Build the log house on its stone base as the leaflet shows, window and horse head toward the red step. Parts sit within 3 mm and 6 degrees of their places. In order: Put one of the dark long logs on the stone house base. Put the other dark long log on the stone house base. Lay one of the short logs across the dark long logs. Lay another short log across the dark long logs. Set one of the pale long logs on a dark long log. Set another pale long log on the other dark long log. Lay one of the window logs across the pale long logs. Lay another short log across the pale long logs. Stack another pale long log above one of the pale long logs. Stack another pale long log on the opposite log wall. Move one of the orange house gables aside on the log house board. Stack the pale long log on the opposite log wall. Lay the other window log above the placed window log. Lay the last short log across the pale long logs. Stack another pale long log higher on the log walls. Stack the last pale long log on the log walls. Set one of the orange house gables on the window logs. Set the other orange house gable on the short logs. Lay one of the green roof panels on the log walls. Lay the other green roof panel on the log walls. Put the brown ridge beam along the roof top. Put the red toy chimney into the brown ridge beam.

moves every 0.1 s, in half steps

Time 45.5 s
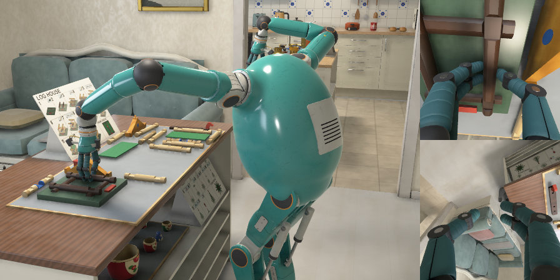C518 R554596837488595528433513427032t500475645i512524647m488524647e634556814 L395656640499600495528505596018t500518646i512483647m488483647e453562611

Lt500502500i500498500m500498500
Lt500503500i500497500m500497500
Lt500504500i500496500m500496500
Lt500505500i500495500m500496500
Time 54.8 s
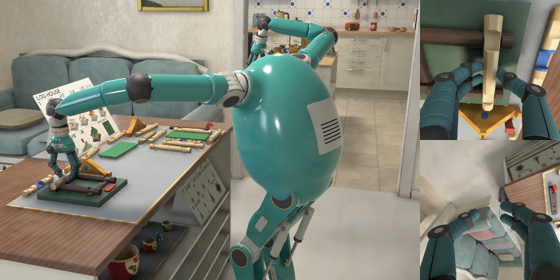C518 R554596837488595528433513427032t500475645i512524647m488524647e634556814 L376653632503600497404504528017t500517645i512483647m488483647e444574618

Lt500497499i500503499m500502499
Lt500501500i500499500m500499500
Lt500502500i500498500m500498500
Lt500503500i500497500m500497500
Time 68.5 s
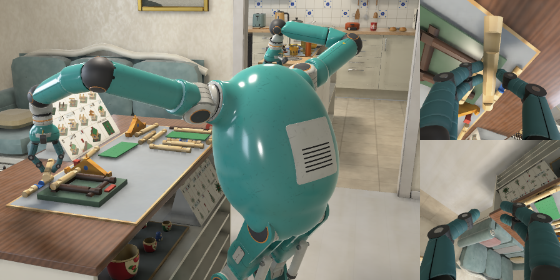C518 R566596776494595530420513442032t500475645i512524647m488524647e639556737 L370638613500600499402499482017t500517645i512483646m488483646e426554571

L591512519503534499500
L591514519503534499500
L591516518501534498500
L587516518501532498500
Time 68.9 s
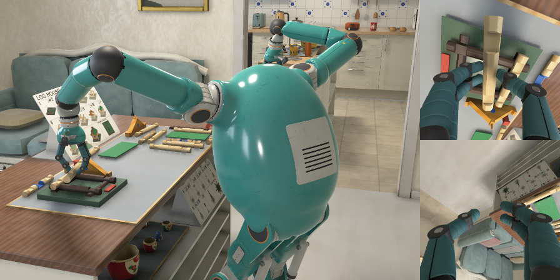C518 R566596776494595530420513442032t500475645i512524647m488524647e639556737 L390641617500600500400500508017t500517645i512483646m488483646e433547567

L579516516500530500500e516490490
L566514514500524500500
L548514512501518498500
L532512507501512498500
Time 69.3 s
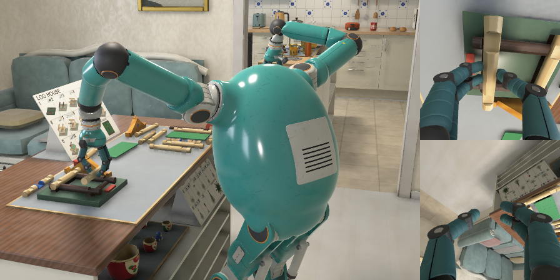C518 R566596776494595530420513442032t500475645i512524647m488524647e639556737 L405644621500600500403500526017t500517645i512483646m488483646e435545566

L518508504
hold
hold
hold
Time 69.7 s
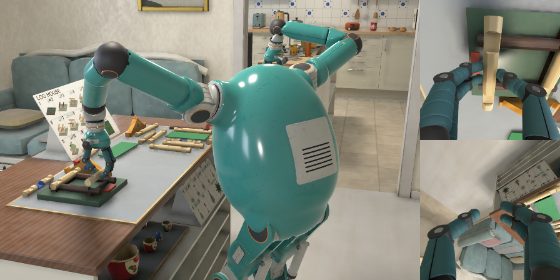C518 R566596776494595530420513442032t500475645i512524647m488524647e639556737 L407645621500600500404500528017t500517645i512483646m488483646e435545566

L496512503
L495524506499500497500
L497528507
L497524505
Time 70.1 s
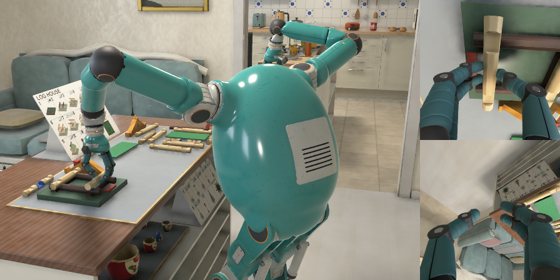C518 R566596776494595530420513442032t500475645i512524647m488524647e639556737 L406650622501600500404502528017t500517645i512483646m488483646e432547568

L499518502
L500514500
L500512500
L500508500
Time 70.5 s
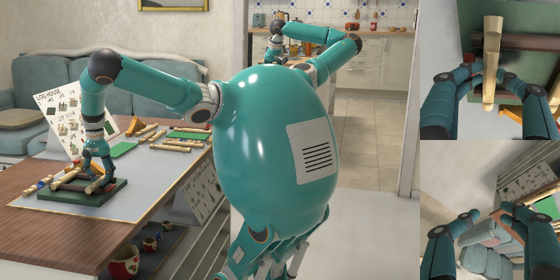C518 R566596776494595530420513442032t500475645i512524647m488524647e639556737 L406653622501600500404501528017t500517645i512483646m488483646e430549568

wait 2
Lt500494498i500504499m500505499
Lt500499500i500500501m500500501
Lt500502500i500498500m500498500
Lt500503500i500497500m500497500
Lt500504499i500496499m500496499
Lt500505500i500496500m500495500
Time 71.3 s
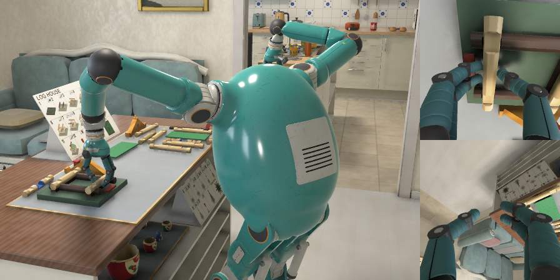C518 R566596776494595530420513442032t500475645i512524647m488524647e639556737 L406653622501600500404501528023t500520645i512480647m488480647e430549569

Lm500497500
Li500498500
L500496500
L500488500
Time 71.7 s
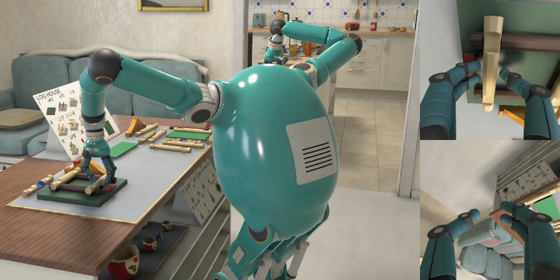C518 R566596776494595530420513442032t500475645i512524647m488524647e639556737 L406653622501600500404501528030t500524645i512477647m488477647e430549568

L501472503
L502456505500502500500
L511450523500510500500
L524458552500522500500
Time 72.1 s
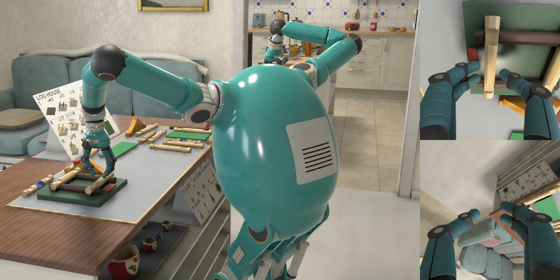C518 R566596776494595530420513442032t500475645i512524647m488524647e639556737 L407644625501600500405501531030t500524645i512477647m488477647e433546567

L533472574500532500500
L536482582500536500500
L538492583500536500500
L539498585503536499500
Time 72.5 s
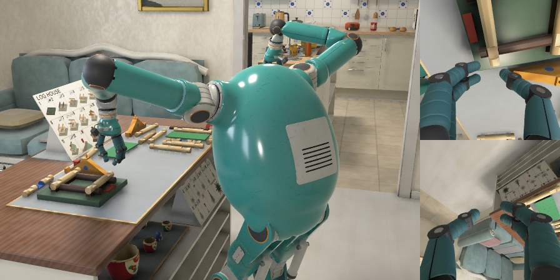C518 R566596776494595530420513442032t500475645i512524647m488524647e639556737 L415640641501600499416501554030t500524645i512477647m488477647e424555573

L539500585503534499500
L537502584500534500500
L537504584500536500500e453568579
L537506584502536501500
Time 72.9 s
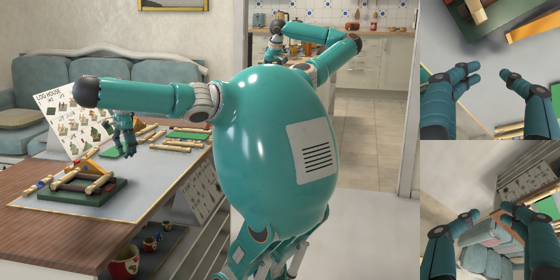C518 R566596776494595530420513442032t500475645i512524647m488524647e639556737 L423641660501600500433501574030t500524645i512477647m488477647e413571587

L539506585502536501500
L539508585500536500500
L538508583500536500500
L539510585502536501500
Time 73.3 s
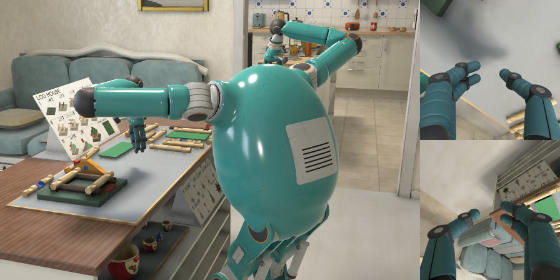C518 R566596776494595530420513442032t500475645i512524647m488524647e639556737 L431642679501600500456501590030t500524645i512477647m488477647e407583608

L538512583502534501500
L540512584502534501500
L538512583501536503500
L539512585502536501500
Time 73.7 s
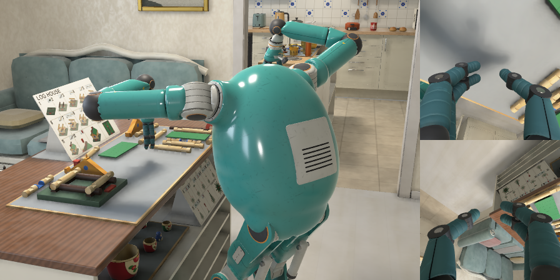C518 R566596776494595530420513442032t500475645i512524647m488524647e639556737 L439645697500600500481500598030t500524645i512477647m488477647e409591629

L537512584500534500500
L537514584500536500500
L540516584502536501500
L540516584502534501500
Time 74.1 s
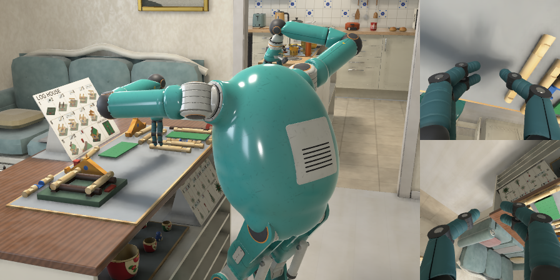C518 R566596776494595530420513442032t500475645i512524647m488524647e639556737 L447648715501600499508501600030t500524645i512477647m488477647e416594648

L536514577502532501500
L530514568502528501500
L523514553502524501500
L517512539502516501500
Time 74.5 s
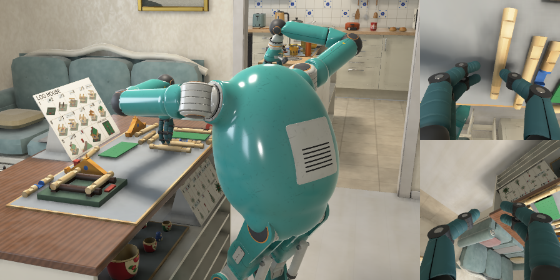C518 R566596776494595530420513442032t500475645i512524647m488524647e639556737 L454651730500600499530501596030t500524645i512477647m488477647e425596662

L511508523502510501500
hold
hold
hold
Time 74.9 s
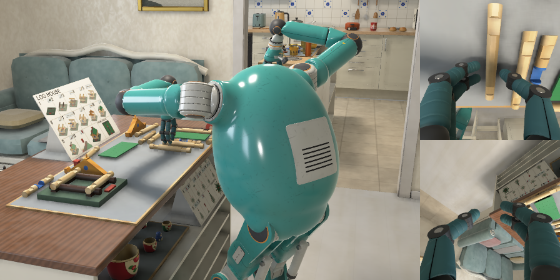C518 R566596776494595530420513442032t500475645i512524647m488524647e639556737 L455652733500600500534500594030t500524645i512477647m488477647e427596665

L498514504
L497530507
L497536505
L497534501
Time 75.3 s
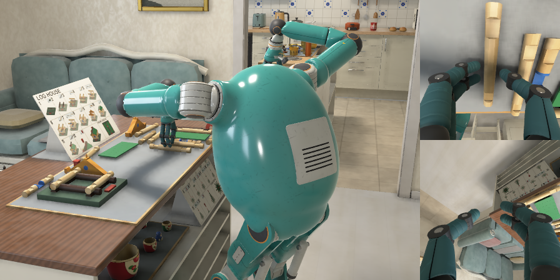C518 R566596776494595530420513442032t500475645i512524647m488524647e639556737 L455657734500600500534500594030t500524645i512477647m488477647e428598665

L500526500
L500516500
hold
L500502500
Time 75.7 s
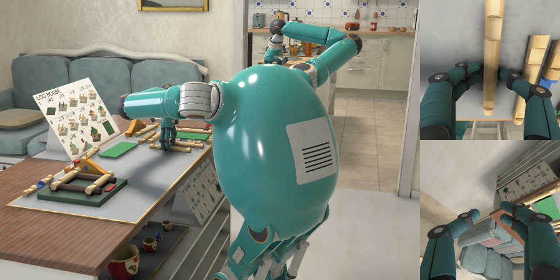C518 R566596776494595530420513442032t500475645i512524647m488524647e639556737 L455661734500600500534500594030t500524645i512477647m488477647e428600665

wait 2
Lt500495500i500505500m500505500
hold
Lt500495500i500505500m500505500
Lt500495500i500505500m500505500
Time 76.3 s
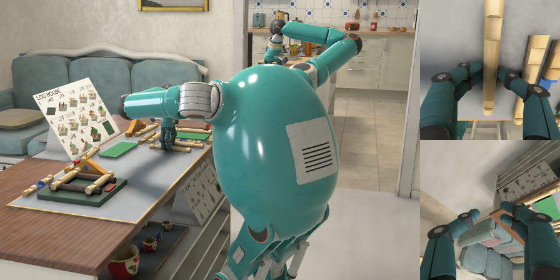C518 R566596776494595530420513442032t500475645i512524647m488524647e639556737 L455661734500600500534500594021t500520645i512481647m488481647e428600665

Lt500495500i500505500m500505500
Lt500501500i500502500m500501500
Lt500496498i500503499m500503499
Lt500491496i500506497m500506497
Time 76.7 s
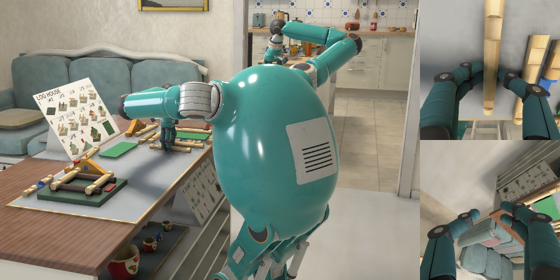C518 R566596776494595530420513442032t500475645i512524647m488524647e639556737 L455661734500600500534500594020t500520646i512483647m488483647e428600665

Lt500487495i500508497m500508497
hold
L500494500t500489496
L500484500
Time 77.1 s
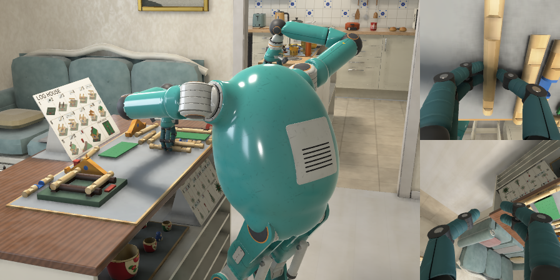C518 R566596776494595530420513442032t500475645i512524647m488524647e639556737 L455661734500600500534500594017t500518645i512483646m488483646e428600665

L496468494
L488456479
L475450459
L462450435
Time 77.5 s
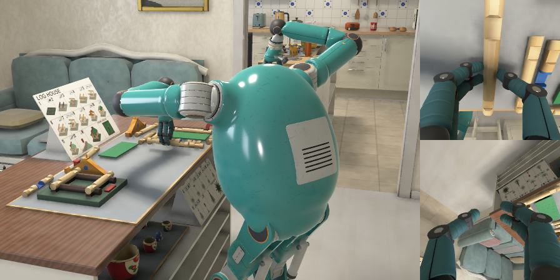C518 R566596776494595530420513442032t500475645i512524647m488524647e639556737 L452652730500600500534500594017t500518645i512483646m488483646e424596661

L454454420500498500500
L449458413
L450464411
L449470409
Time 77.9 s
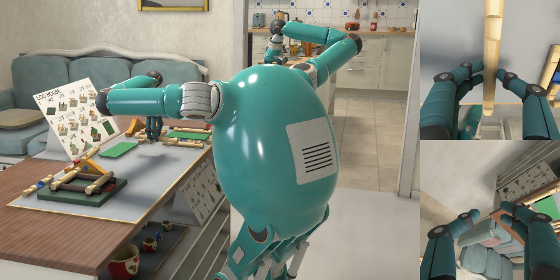C518 R566596776494595530420513442032t500475645i512524647m488524647e639556737 L442643712499600501533499594017t500518645i512483646m488483646e413591643

L449472409498498499500
L448474410
L446476410
L446478410e491460394
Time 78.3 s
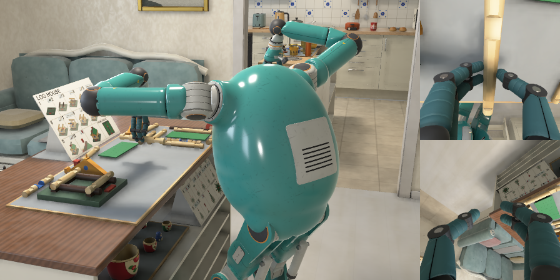C518 R566596776494595530420513442032t500475645i512524647m488524647e639556737 L430637692500600501532499595017t500518645i512483646m488483646e408585621

L447480408498498499500e500454394
L449482409
L447486408
L445486407
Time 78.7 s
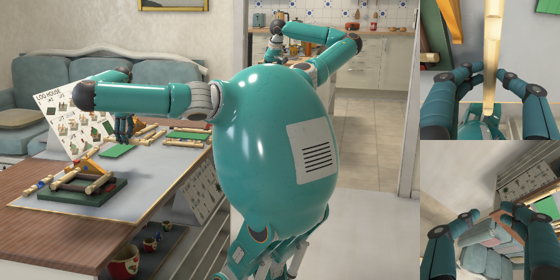C518 R566596776494595530420513442032t500475645i512524647m488524647e639556737 L419633671500600500531500595017t500518645i512483646m488483646e409575597

L445488407500498500500
L446490410
L447492408
L445496407
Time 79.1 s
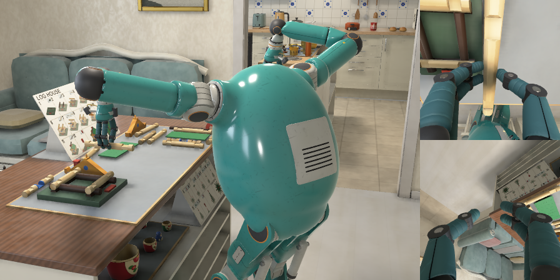C518 R566596776494595530420513442032t500475645i512524647m488524647e639556737 L407631651500600500530499595017t500518645i512483646m488483646e419561578

L445500407498498499500
L445504407
L445510407499498502500e545462466
L446518410e535474473
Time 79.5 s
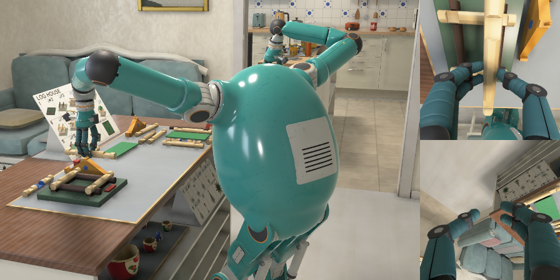C518 R566596776494595530420513442032t500475645i512524647m488524647e639556737 L396632631500600500529500596017t500518645i512483646m488483646e430550569

L453528417e524484483
L462536435
L474542457
L484538477500498500500
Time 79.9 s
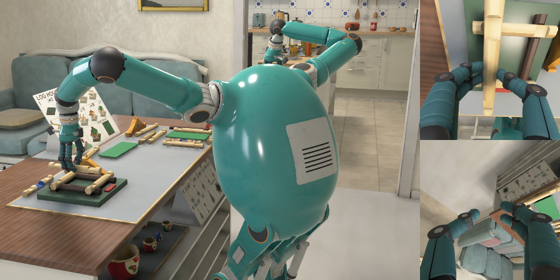C518 R566596776494595530420513442032t500475645i512524647m488524647e639556737 L387639616500600500529500596017t500518645i512483646m488483646e432548566

L495528491
hold
hold
hold
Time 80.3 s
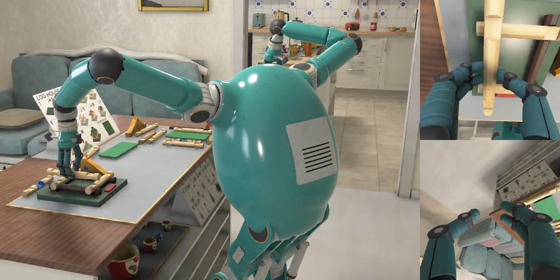C518 R566596776494595530420513442032t500475645i512524647m488524647e639556737 L387643615500600500528500596017t500518645i512483646m488483646e432549567

L500500500
hold
L499506502497500501500
L501518503495500502500
L503526504495502502500
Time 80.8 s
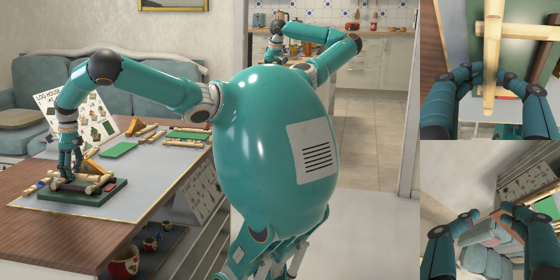C518 R566596776494595530420513442032t500475645i512524647m488524647e639556737 L387645615500600498528502596017t500518645i512483646m488483646e430550568

L503524504
L501520503497500501500
L500516500
L500512500
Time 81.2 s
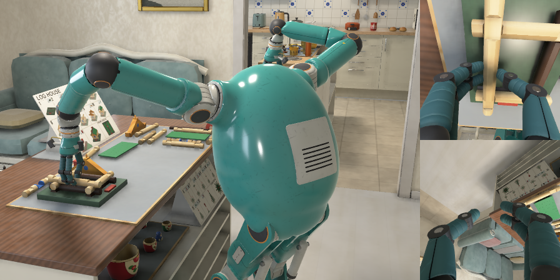C518 R566596776494595530420513442032t500475645i512524647m488524647e639556737 L387649615499600496529504596017t500518645i512483646m488483646e428552569

L500508500
L500504500
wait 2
Lt500495499i500504499m500504499
Lt500501500i500501500m500501500
Lt500502500i500498500m500498500
Lt500503500i500497500m500497500
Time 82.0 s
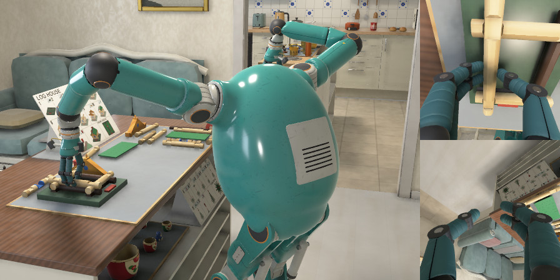C518 R566596776494595530420513442032t500475645i512524647m488524647e639556737 L387650615499600496529504596020t500520645i512483647m488483647e428552569

Lt500503500i500496500m500496500
Lt500503500i500496500m500496500
hold
Lt500502500i500498500m500498500
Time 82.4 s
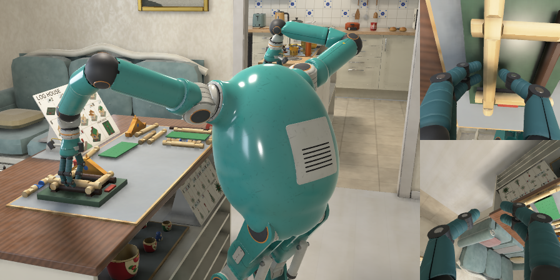C518 R566596776494595530420513442032t500475645i512524647m488524647e639556737 L387650616499600496529504596028t500523645i512478647m488478647e428552569

hold
Lm500499500
L500496500
L500486500
L501470503
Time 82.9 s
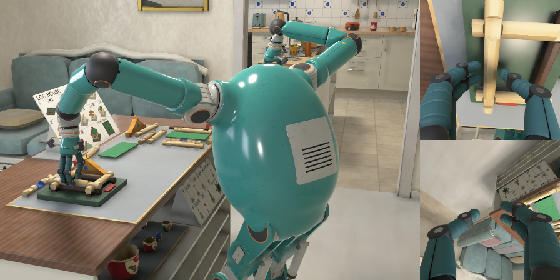C518 R566596776494595530420513442032t500475645i512524647m488524647e639556737 L387648615499600496529504596029t500524645i512478647m488477647e428552569

L505454507
L518450527503500499500
L536460555
L549470579503500499500
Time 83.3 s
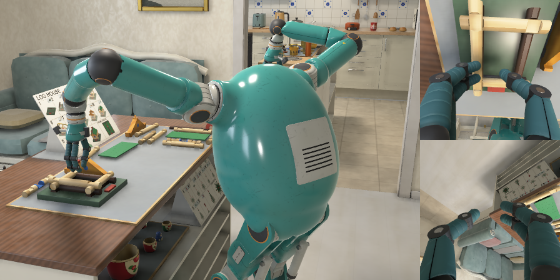C518 R566596776494595530420513442032t500475645i512524647m488524647e639556737 L392639624499600497529503596029t500524645i512477647m488477647e430549568

L555482589503500499500
L556490591504500497500
L558494592
L558498592503500499500
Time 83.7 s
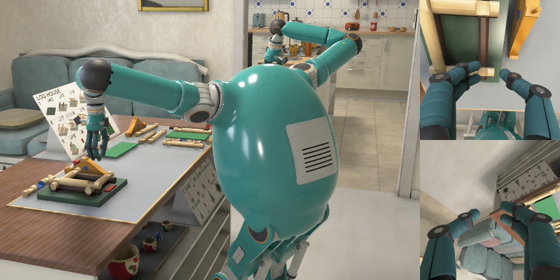C518 R566596776494595530420513442032t500475645i512524647m488524647e639556737 L405636644500600499529501596029t500524645i512477647m488477647e423556573

L559500593504500500500
L558502592505500498500e455556561
L558502592
L558504592503500499500
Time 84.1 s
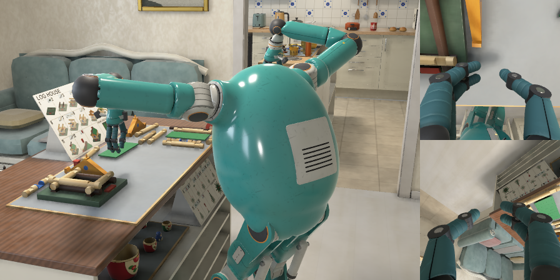C518 R566596776494595530420513442032t500475645i512524647m488524647e639556737 L417637664500600502529498596029t500524645i512477647m488477647e413569587

L559508590504500497500
L558506592
L558508592504500500500
L559510590504500500500e493536601
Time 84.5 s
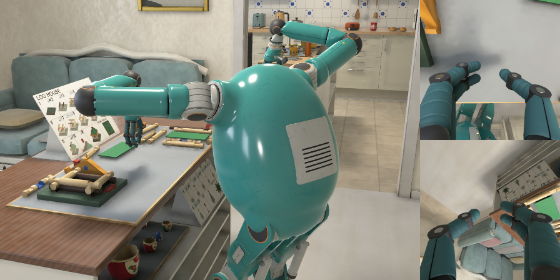C518 R566596776494595530420513442032t500475645i512524647m488524647e639556737 L430639684501600504529495596029t500524645i512477647m488477647e408581608

L558510592505500498500
L558510592
L559510590503500499500
L559514593503500499500
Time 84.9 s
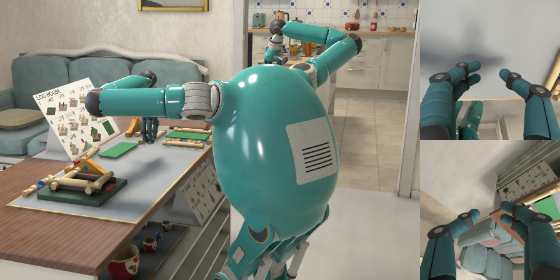C518 R566596776494595530420513442032t500475645i512524647m488524647e639556737 L442641705502600506529493596029t500524645i512477647m488477647e409588631

L558514592505500498500
L557514590
L557516590504500500500
L559518590504500500500
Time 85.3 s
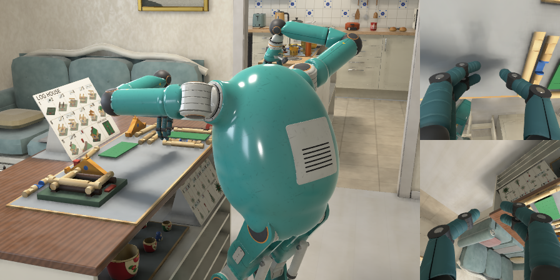C518 R566596776494595530420513442032t500475645i512524647m488524647e639556737 L455645725503600509529491595029t500524645i512477647m488477647e417593652

L557520590505500498500
L553520583
L545522573504500500500
L535522557
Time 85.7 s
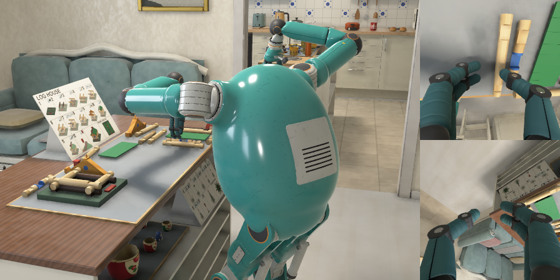C518 R566596776494595530420513442032t500475645i512524647m488524647e639556737 L465649742504599511529489595029t500524645i512477647m488477647e429595667

L522522537
L513516520
hold
hold
